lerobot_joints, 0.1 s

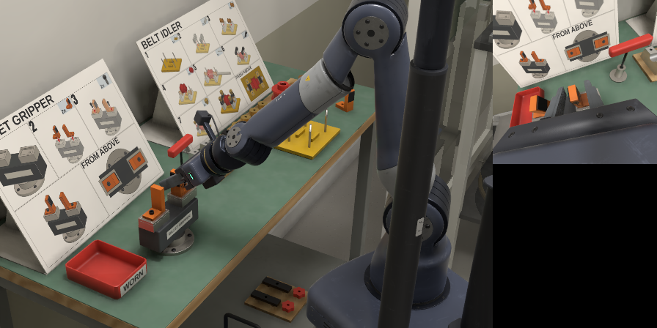R joints -41 22 114 -123 14 -46, 460 286 1034, 71 35 -61, 43 -90 -1, 38. Torso joints 530. Base. Camera -770 936 1934, 70 -47 -53, -56 -83 1
{"j1.pos": -40.7, "j2.pos": 21.9, "j3.pos": 114.4, "j4.pos": -123.2, "j5.pos": 13.8, "j6.pos": -46.5, "grip.pos": 35, "t1.pos": 530.5, "forward.pos": 0.0, "left.pos": 0.0, "turn_left.pos": 0.0}

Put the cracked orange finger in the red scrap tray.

{"j1.pos": -40.9, "j2.pos": 21.9, "j3.pos": 114.5, "j4.pos": -122.7, "j5.pos": 14.4, "j6.pos": -47.1, "grip.pos": 0, "t1.pos": 530.5, "forward.pos": 0.0, "left.pos": -0.1, "turn_left.pos": 0.0}
